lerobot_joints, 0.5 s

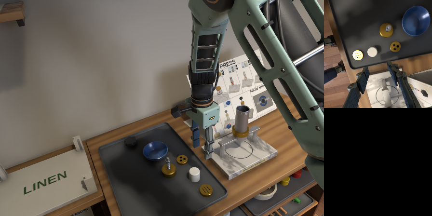R joints -18 35 -30 114 28 38 60, 473 -49 127, 0 0 -100, 100 2 0, 54. Torso joints 411. Base. Camera 1 288 679, 76 -33 -55, -46 -88 -10
{"j1.pos": -18.2, "j2.pos": 35.1, "j3.pos": -30.0, "j4.pos": 113.8, "j5.pos": 27.5, "j6.pos": 37.9, "j7.pos": 59.7, "grip.pos": 39, "t1.pos": 410.7, "forward.pos": 0.0, "left.pos": 0.0, "turn_left.pos": 0.0}

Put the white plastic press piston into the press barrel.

{"j1.pos": -18.5, "j2.pos": 38.0, "j3.pos": -23.2, "j4.pos": 117.1, "j5.pos": 28.7, "j6.pos": 29.8, "j7.pos": 51.9, "grip.pos": 39, "t1.pos": 410.8, "forward.pos": 0.0, "left.pos": 0.1, "turn_left.pos": 0.0}
